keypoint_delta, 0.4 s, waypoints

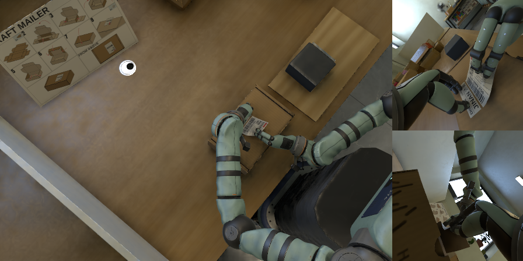R 207 1312 278, -71 48 52, -61 -78 -11, 0, tips 11 35 104, 19 41 105, 3 43 105. L 157 1332 333, -3 100 2, -59 0 -81, 26, tips 13 -20 105, 18 -59 106, 4 -59 105. Base. Camera 1422, 0 98 21, 100 0 0

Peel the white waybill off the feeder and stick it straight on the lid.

R500500501508509500493491498t502489500i501514499m500510500 L500505500498499496503499503t500501499i500498500m500500500 B500500500
